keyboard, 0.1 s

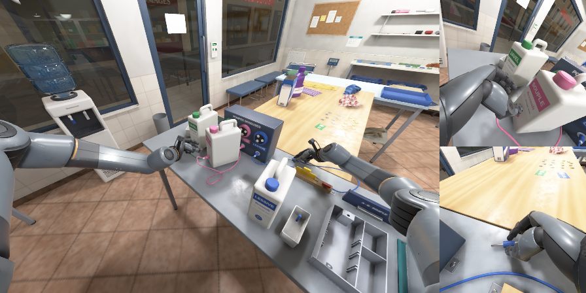R 432 579 592, -53 82 23, 61 18 77, 4, tips 17 32 124, 25 60 125, 6 44 75, -13 40 67. L -108 459 554, 75 51 41, 52 -8 -85, 34, tips 18 -21 124, 26 -72 124, 6 -72 124, -13 -40 66. Base. Camera 1475, 0 63 77, 100 0 0

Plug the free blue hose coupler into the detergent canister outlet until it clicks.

R> r5 x4 thumb 1 3 -1 index 0 -4 -2 middle 0 -1 -2 ring 0 0 -2
